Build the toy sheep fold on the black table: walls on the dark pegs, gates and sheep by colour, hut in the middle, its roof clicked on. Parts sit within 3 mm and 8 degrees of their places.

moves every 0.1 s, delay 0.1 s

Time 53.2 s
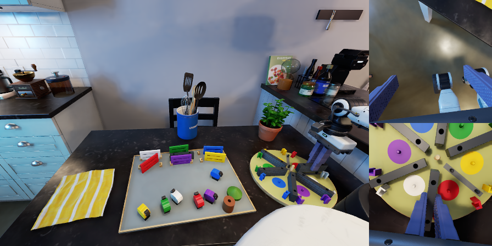C531 R631619359500600500496500600014e623546284 L410584255500600500574500567128e383528185 E458531

R499505500
R499508500
R500512501
R500514500
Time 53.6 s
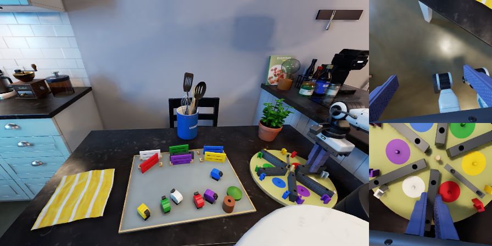C531 R631621359500600500496500600014e623546284 L410584255500600500574500567128e383528185 E458531

R500510500
hold
hold
R500503500500500500510
R500501500
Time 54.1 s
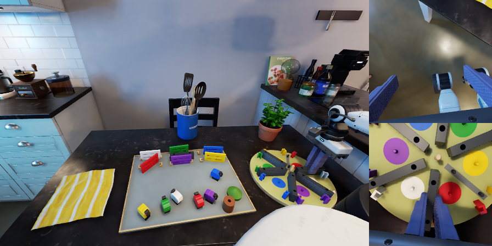C531 R631623359500600500496500600014e623547285 L410584255500600500574500567128e383528185 E458531

R500500500
hold
hold
R500500500
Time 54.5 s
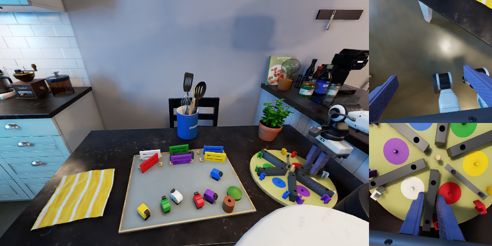C531 R631623359499600500496500600024e623546285 L410584255500600500574500567128e383528185 E458531

hold
hold
R500487500
R498475500e501496498
R488472502e500498501
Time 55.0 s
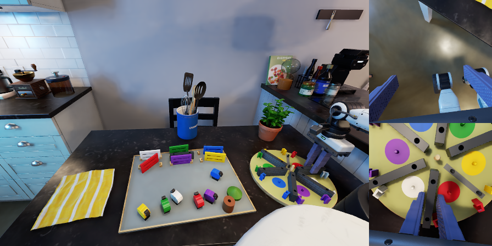C531 R630619359499600500496500600024e623546284 L410584255500600500574500567128e383528185 E458531

R477476504500500500496
R464484507
R455492508
R449496509499499500500
